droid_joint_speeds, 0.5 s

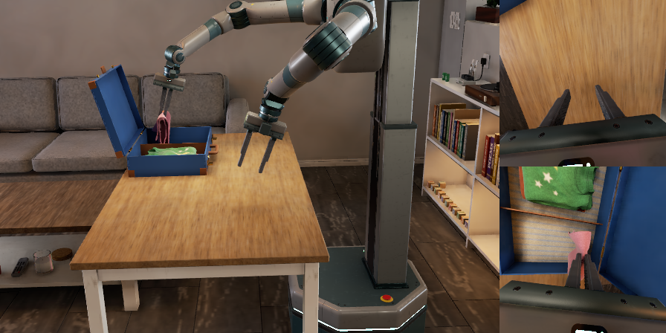R joints 90 29 -120 65 93 -49 -51, 807 -279 172, 28 0 -96, 96 0 28, 8. L joints 80 71 -123 135 33 -60 -6, 433 364 136, 34 0 -94, -94 0 -34, 60. Torso joints 813. Base. Camera 441 2065 701, 0 -95 -32, -100 1 -2

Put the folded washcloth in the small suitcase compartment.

[0.02, 0.06, -0.11, 0.22, -0.37, 0.24, 0.39, 0.96, 0.00, 0.00, 0.00, 0.00, 0.00, 0.00, 0.00, 0.53, 0.000, 0.000, 0.000, 0.000]
